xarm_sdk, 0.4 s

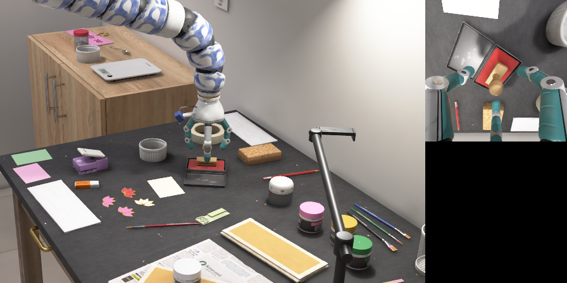R 830 -287 64, 1 0 -100, 50 87 1, 84, tips 0 -51 147, 43 25 147, -43 25 147. Camera -81 -1808 910, 47 77 -42, 86 -51 4
arm.set_servo_cartesian([829.9, -287.2, 63.7, 179.5, 0.4, 149.9])
arm.set_gripper_position(505)
arm.move_thumb(0.0, -51.4, 146.7)
arm.move_index(43.0, 24.8, 146.8)
arm.move_middle(-42.8, 24.9, 146.8)

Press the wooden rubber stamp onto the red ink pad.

arm.set_servo_cartesian([829.5, -287.7, 143.5, 179.5, 0.2, 149.9])
arm.set_gripper_position(621)
arm.move_thumb(0.0, -59.6, 146.4)
arm.move_index(51.7, 30.0, 146.3)
arm.move_middle(-51.5, 30.2, 146.3)
